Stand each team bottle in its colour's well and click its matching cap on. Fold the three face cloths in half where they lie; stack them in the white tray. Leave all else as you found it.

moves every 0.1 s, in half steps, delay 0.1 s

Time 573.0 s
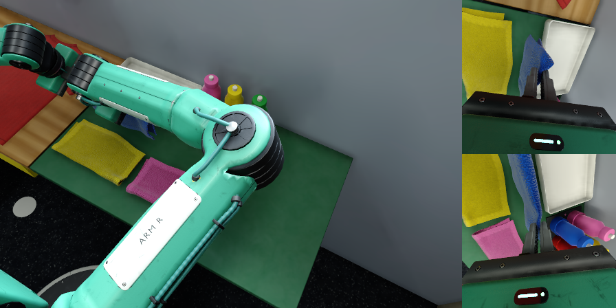C559 R446669391519592535543460581005e505597313 L406670411518592536543460581007e304632392

R521500569506500498500 L521500569506500498500
R531500566506500498500 L529500566506500498500
R535502564506500498500 L535498564506500498500
R537500564506500498500 L536500562505500496500
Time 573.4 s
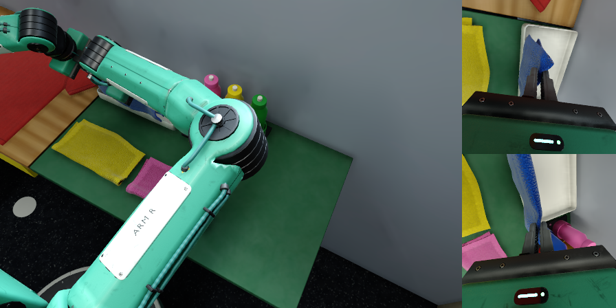C559 R451670405520590538542457580005e501600317 L411670425519590538542457580007e310633394

R537500564508498497500e482514517 L534500562505500496500
R533500560 L533500559506500498500
R532500557506500498500 L531498555506500498500e541496507
R528500550506500498500 L529498549506500498500e538498506
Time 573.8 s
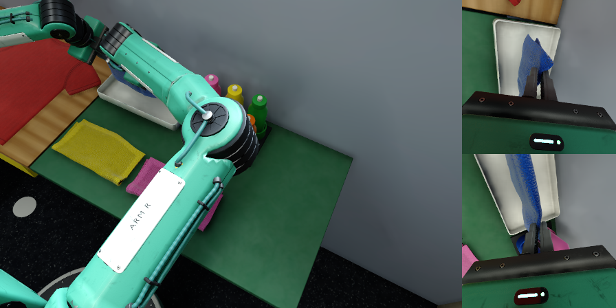C559 R459671419521589541541454579005e497604320 L418671439521589541541454579007e318633395

R526498544506500498500 L525498542e535500505
R522498539 L523500537504500499500e533500504
R518500534504500499500 L519498531
R515500526 L515498525504500499500
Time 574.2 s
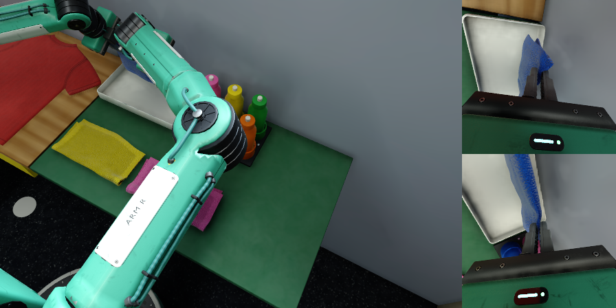C559 R464671429522588543541452578005e493607323 L424672449522588543541452577007e324633396

R513498521 L513498521
R511498513502500499500 L510498516
R507498508 L507496508502500499500
R503498503502502499500 L503496503
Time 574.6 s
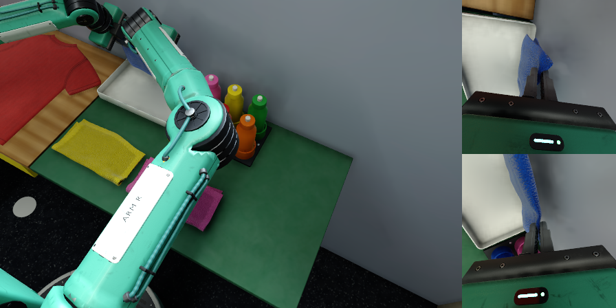C559 R466671434523587544540450577005e491608325 L426672454522587544541451577007e327633396

hold
hold
hold
hold
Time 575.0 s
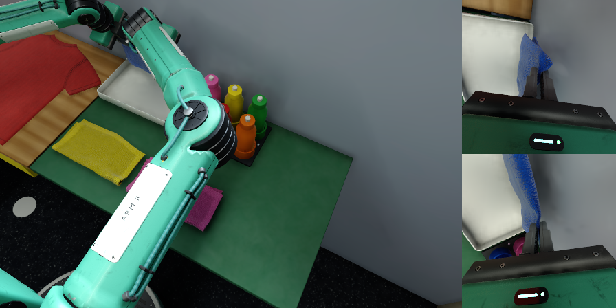C559 R467671434523587544541450576005e491608325 L427672454523587545540450577007e327633396

hold
R502496495 L502498495
hold
R502498495 L502496495
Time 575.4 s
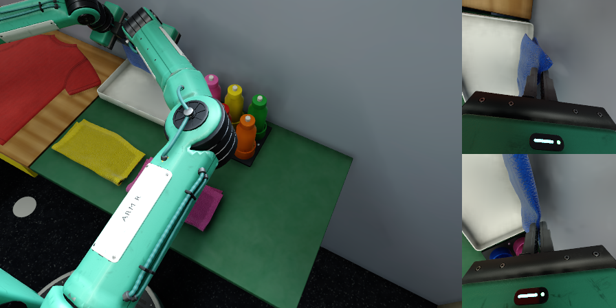C559 R467671434523587544541450576005e491608325 L427672454523587544540450577007e327633396

hold
R501498497
hold
hold
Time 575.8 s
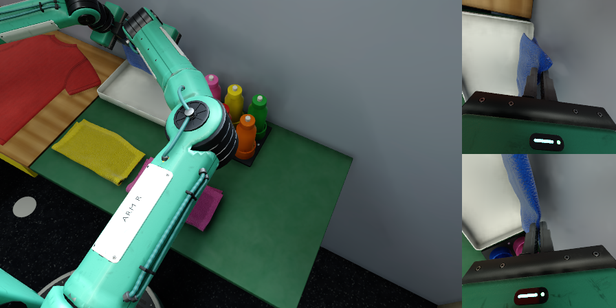C559 R467671434523587544541450576005e491608325 L427672454523587544540450577007e328633396

hold
hold
hold
hold
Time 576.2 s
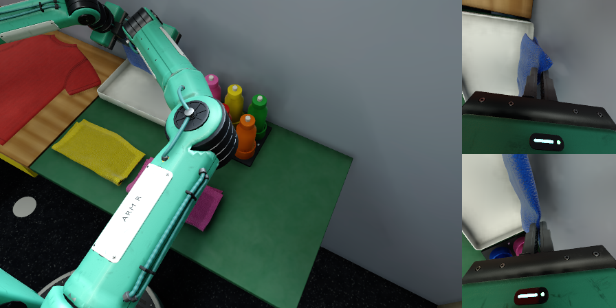C559 R467671434523587544541450576005e491608325 L427672454523587545540450577007e328633396

hold
hold
hold
hold
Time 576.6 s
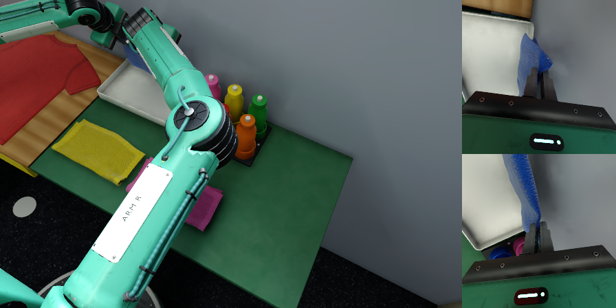C559 R467671434523587544541450576005e491608325 L427672454523587545540450577007e328633396

hold
hold
hold
hold
hold
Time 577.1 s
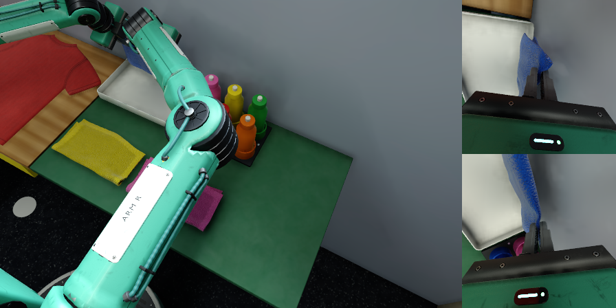C559 R467671434523587544541450576005e491608325 L427672454523587545540450577007e328633396

R501500496 L501500497
R501504496 L501504497
R501510497 L499510496
R499514498 L499514496
R497516497 L499518496
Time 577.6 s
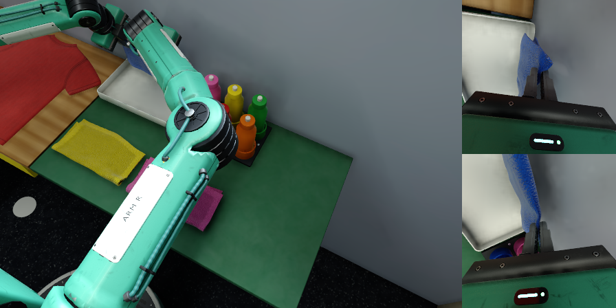C559 R467674434523587544541450576005e491610325 L427674454523587545540450577007e327634396

R498520494 L497520497
R498526494 L497524497
R497530492 L496528495
R494528489 L495530491499500498500
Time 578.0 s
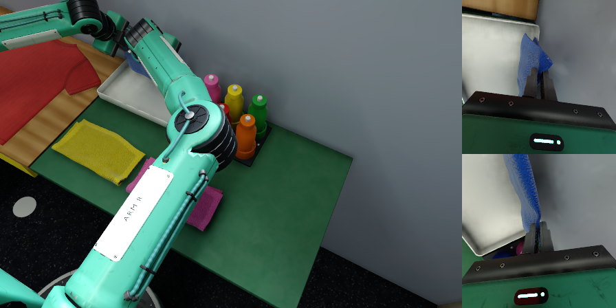C559 R466681433523587544541450576005e491613326 L426681453523587544540450577007e326637396

R492528484 L493530486
R490528478 L491526480
R490526476 L490524476
R490524476 L490524476
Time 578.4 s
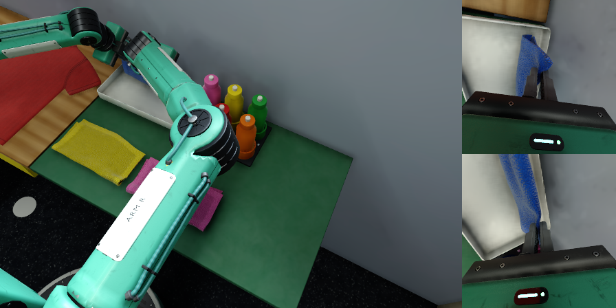C559 R464686430523586545540450576005e493615325 L424687450523587544540450577007e323641395

R490524476 L490524476
R492524475 L490526476
R489524474 L490526476
R490524476 L490524476e490508497
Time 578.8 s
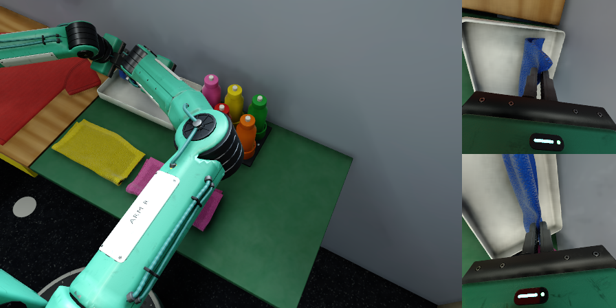C559 R461692425523586545541450576005e495616324 L422693445523587544540450577007e319644394

R490526476500498500500 L488524477e490506497
R490526476 L490524476
R490526476 L490526478
R490526476 L490524478
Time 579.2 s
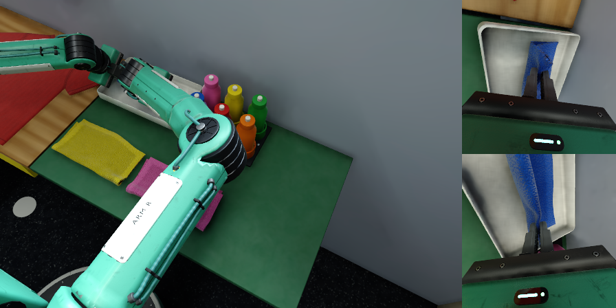C559 R459699421523586545540450577005e496618323 L419699440523587544540450577007e316646393

R493522479 L488522479
R493518479 L491520480
R494516483 L494516483
R495514485 L495514487
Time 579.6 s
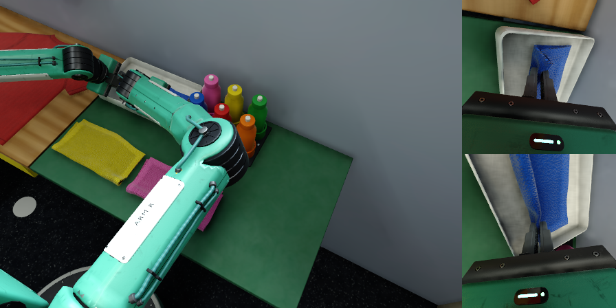C559 R457703417523586545540450577005e497620323 L417704436523587544540450577007e314648392

R495512487 L496512489
R497508491 L497508491
R497504492 L497502492
L499500496
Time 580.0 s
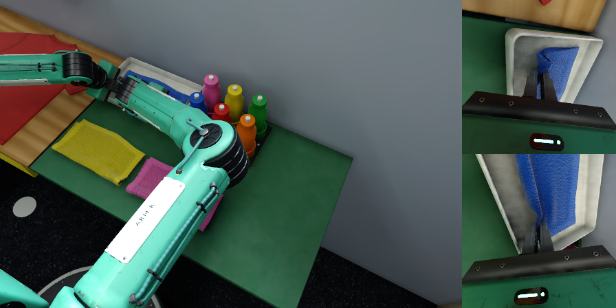C559 R456705415523586545540450577005e497621323 L416706435523587544540450577007e313649391

hold
hold
hold
R501500497500500500516 L499498498500500500514
hold
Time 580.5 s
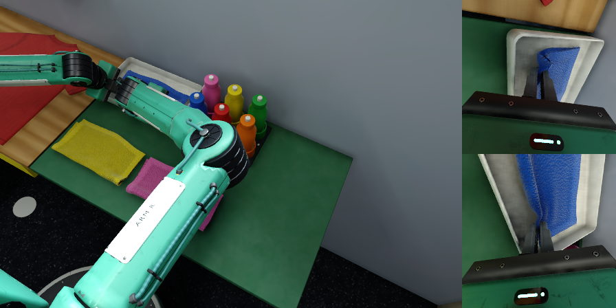C559 R456706415523586545540450577008e497621323 L416706435523587544540450577013e313649391

hold
R499496498500500500497
R499496498500500500490
R499498498500500500503 L501496497
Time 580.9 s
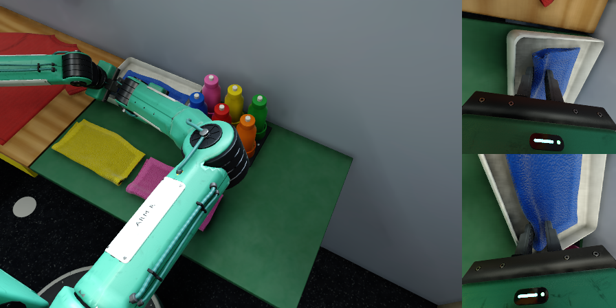C559 R456706415523586545540450577011e497621323 L416706435523587544540450577021e313649391

R501496496 L501494496
R500492494 L500492494
R497486492 L497486491
R494480487 L495478487
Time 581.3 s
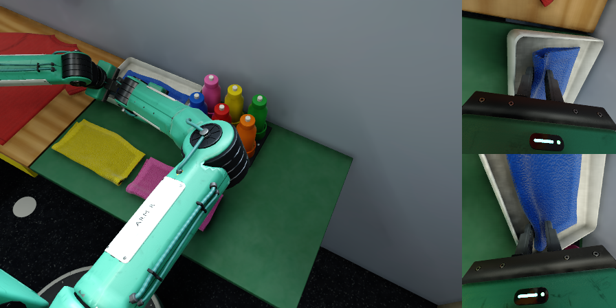C559 R456705415523586545540450577021e497621323 L416705434523587544540450577021e312649391

R493474486e503482497 L493474486
R495470485e503480497 L493470486
R495468485496500501503e503482497 L494468483496500501503
R494468483489500506500e503484497 L494468483491500505500
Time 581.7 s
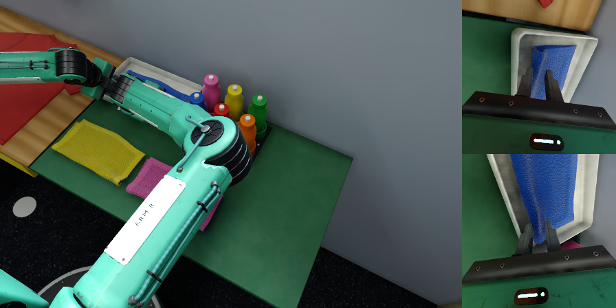C559 R454699412523587544540450577021e498616322 L414700432523587544540451577021e310646391

R495468485486502507504 L495468485486502509504
R495468487484502508500 L495466487484502510500
R495470487486500507503 L494468487486500507504
R496470489487500506500 L494470489487498506500
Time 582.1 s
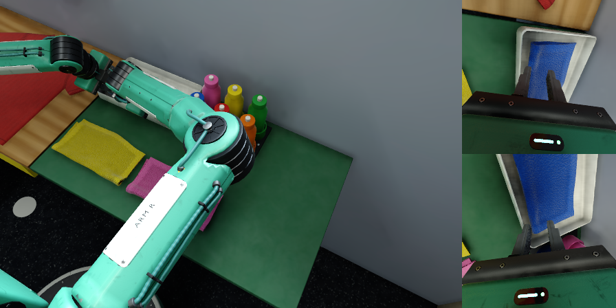C559 R453693409519592534543461582031e499612321 L413693429519592534543461581032e311642393

R497476491489500506504 L496478489490500508504
R497482492491500505500 L499484492493500504500
R498490494 L500488494496500501500
hold
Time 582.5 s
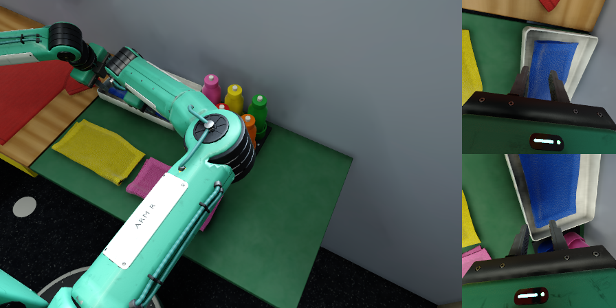C559 R452688408515595527544469584035e499611321 L412689427515595528544468584036e313640393

hold
hold
R498498488 L499498490
R495498479498500501500 L495498480498500501500
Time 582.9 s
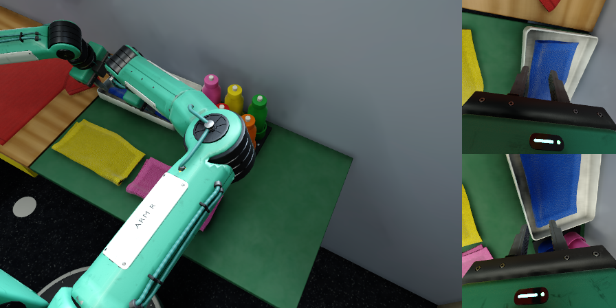C559 R452688407515595527544469584035e499611321 L412688427515595527544469584036e312640393

R493496467 L491498467
R490498457 L488500458499500503500e491498499
R487498443499500503500 L485500444499500503500e487496498
R484498434497500503500 L484498434496500501500
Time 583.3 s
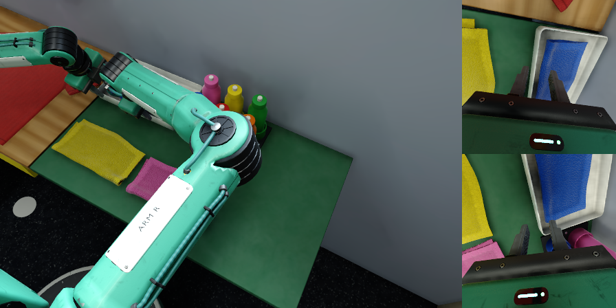C559 R449688398514596526545471585035e503610318 L409689418514595526545470584036e309639393

R482498422496500501500 L480498422496500501500
R480500412494500502500 L479500414497500503500
R489500405e529488473 L487502407495500504500
R500500401494500502500e533488468 L499502403
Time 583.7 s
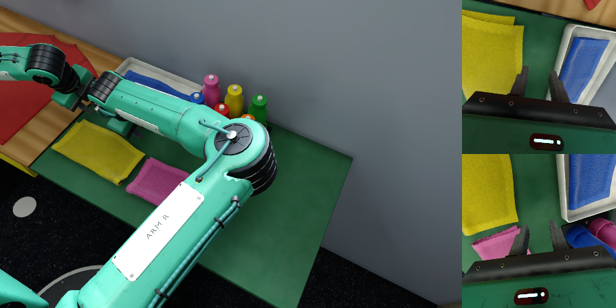C559 R445688377512596523545474585035e509607312 L405689397512597523545474585036e306641392

R514500404495500504500e541492459 L514500404497500503500
R525502407495500504500 L527502404495500504500
R540502412494500502500 L540502412494500502500
R552502417494500502500 L551502419494500502500
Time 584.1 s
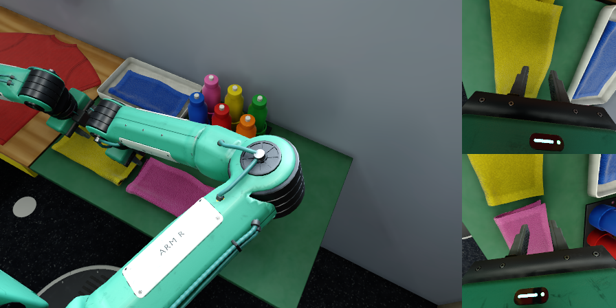C559 R452689357510597520545478586035e519605301 L412690377511597520545477586036e316644393

R559502425 L559502425495500504500
R563502430496500501500e551500421 L565502429495500504500e596510503
R565502431494500502500e549500414 L567502429e597508499
R565502431495500504500e548504405 L565502431496500501500
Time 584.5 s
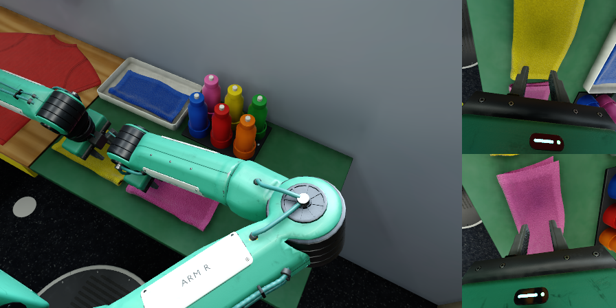C559 R466690341508598517546481587035e531605283 L427691361508598517546481587036e337646394

R565504431494500502500e542508405 L565502431494500502500
R563502436496500501500e532508409 L562504434
R555506443496500501500 L554508441496500501500
R545510453496500501500 L545510451496500501500
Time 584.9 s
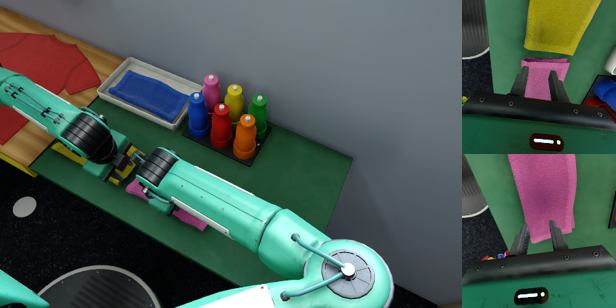C559 R479691329507599515546484587035e539607261 L439692349507599514546484587036e357649390

R529522467 L530522469
R515530482498500501500 L515530482498500501500
R504528494 L504528492
R499520498 L499520498
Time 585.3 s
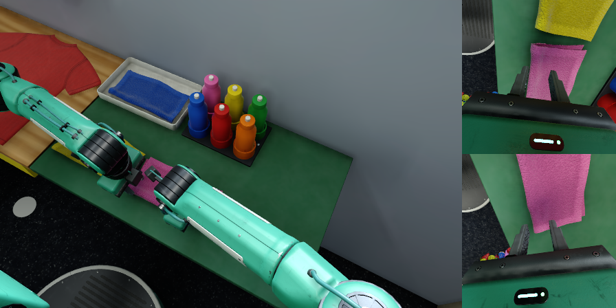C559 R484698324506599513546486588035e541611255 L443698344506599513546486588036e363653387

R497510499 L497510499
hold
hold
hold
hold
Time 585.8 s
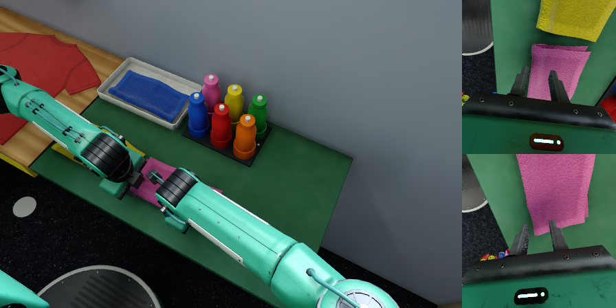C559 R484699324506599513546486588035e541612255 L443699344506599513546486588036e363654387

hold
R494496502 L496498501
L495498504
R496498501 L496498501
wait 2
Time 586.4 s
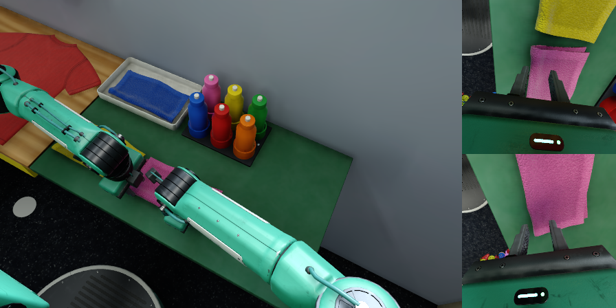C559 R483698325506599513546486588035e541612256 L443699344506599513546486588036e362653387

R497508499498502501500 L497508499
R497520497 L497520499497500499500
R499528496e498508511 L498528501
R499532498499500498500 L497532499
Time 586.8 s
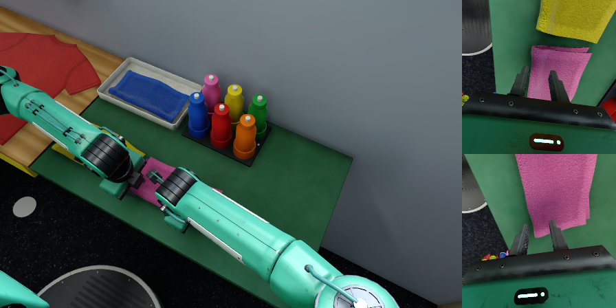C559 R483703324506599512547487587035e541613257 L443703344506599512546487588036e361656387

R499528498 L497528499
R499522498 L497522499
hold
R497502499 L497502499
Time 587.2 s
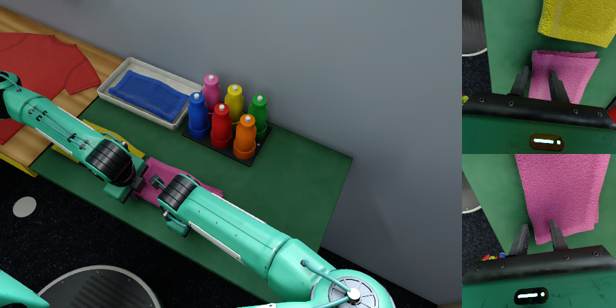C559 R483708324507599511546487588035e541616259 L443708344506599512546487588036e360658386

hold
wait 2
R497500499 L497500499
R497502499 L497502499
R497502499 L497504499
